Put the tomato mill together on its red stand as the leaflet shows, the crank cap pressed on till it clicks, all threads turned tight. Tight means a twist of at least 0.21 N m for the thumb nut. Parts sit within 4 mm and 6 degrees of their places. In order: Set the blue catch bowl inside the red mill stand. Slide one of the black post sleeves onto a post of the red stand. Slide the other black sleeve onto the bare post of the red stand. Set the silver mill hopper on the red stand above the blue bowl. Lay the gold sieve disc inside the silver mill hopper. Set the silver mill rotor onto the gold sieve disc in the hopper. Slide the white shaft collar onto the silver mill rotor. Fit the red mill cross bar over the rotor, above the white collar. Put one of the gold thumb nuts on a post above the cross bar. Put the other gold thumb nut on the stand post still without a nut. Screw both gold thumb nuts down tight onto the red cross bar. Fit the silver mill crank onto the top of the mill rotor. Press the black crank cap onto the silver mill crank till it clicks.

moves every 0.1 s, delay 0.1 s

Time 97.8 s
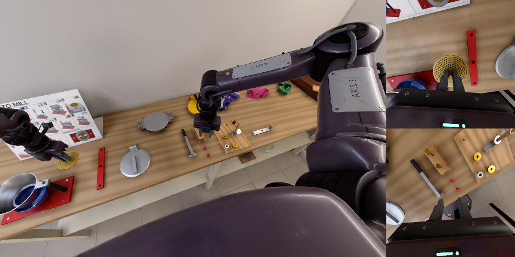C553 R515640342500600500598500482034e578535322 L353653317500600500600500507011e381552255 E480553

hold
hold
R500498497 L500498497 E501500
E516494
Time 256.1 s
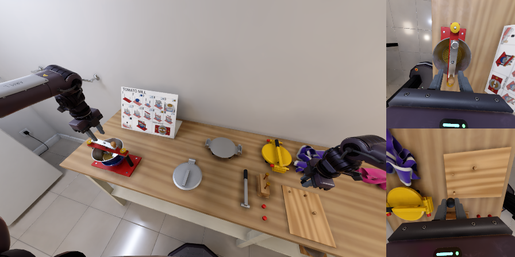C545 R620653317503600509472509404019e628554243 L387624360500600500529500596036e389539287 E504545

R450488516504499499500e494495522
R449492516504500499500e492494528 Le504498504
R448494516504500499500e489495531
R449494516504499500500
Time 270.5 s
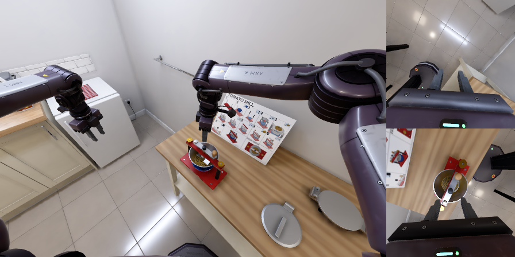C545 R514616352499600499474499403050e563528297 L387625359500600500529500596036e389538286 E504545

done
